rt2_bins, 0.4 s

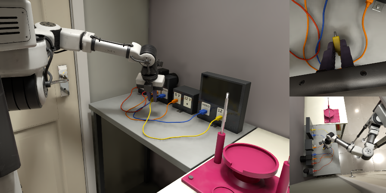R 799 9 79, 38 13 -91, 31 -95 -1, 12. Base. Camera 1 -508 443, 77 54 -35, 58 -82 2

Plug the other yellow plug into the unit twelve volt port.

0 158 72 127 128 128 54 255 128 128 128
